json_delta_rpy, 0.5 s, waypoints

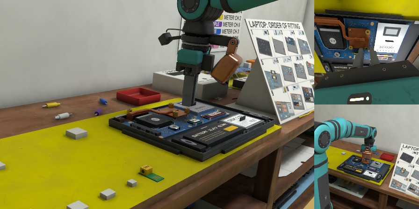R 566 -148 870, 0 0 -100, 3 -100 0, 19. Camera 317 675 1086, 36 -90 -27, -91 -39 10

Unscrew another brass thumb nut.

{"arm": {"position": {"x": 0.5, "y": 0.5, "z": -14.3}, "rotation": {"roll": 0.0, "pitch": 0.1, "yaw": -0.6}}}
